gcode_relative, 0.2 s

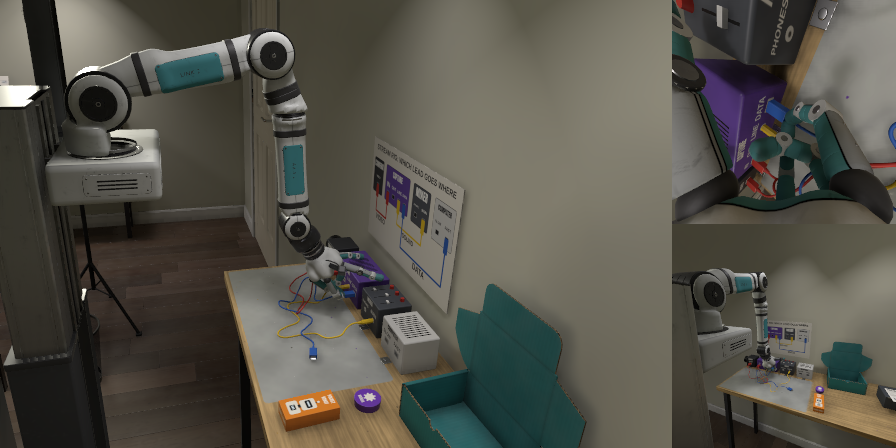R 606 20 46, 55 0 -83, -67 59 -44, 87, tips 0 -124 124, 10 2 141, -12 -17 93, -1 10 141, -112 -36 129. Base. Camera 178 -1149 745, 30 88 -37, 95 -30 5

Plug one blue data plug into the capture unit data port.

G91 G1 X-9.3 Y-0.3 Z-3.3 A0.0 B0.0 C0.0 S82.6
M100 (base) 0.4 0.0 0.0
